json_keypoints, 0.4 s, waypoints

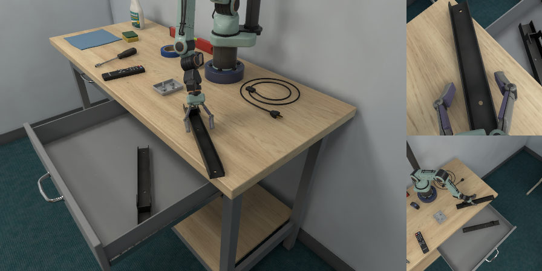R 436 -57 910, 58 20 -79, 34 -94 0, 64. Camera 1168 29 1435, -79 -8 -60, -10 100 -1
{"arm": {"points": [365.8, -81.7, 1004.5, 421.5, -17.7, 909.9, 449.8, -96.6, 910.3]}}

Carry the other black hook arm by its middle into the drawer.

{"arm": {"points": [369.7, -80.3, 995.7, 425.6, -16.4, 901.2, 453.8, -95.3, 901.7]}}
